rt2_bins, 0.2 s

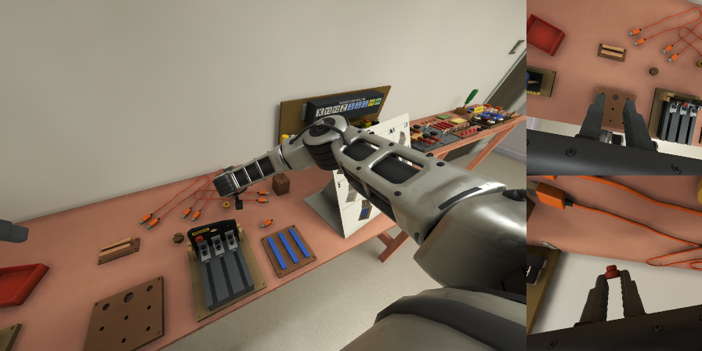R 641 -163 84, 74 -36 -57, 14 90 -40, 17. L 388 250 310, 38 0 -93, 0 -100 0, 25. Base. Camera 118 -35 536, 70 -31 -64, -41 -91 0

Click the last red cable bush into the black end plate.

0 103 135 144 92 162 170 254 128 128 128 128 128 128 198 128 128 128
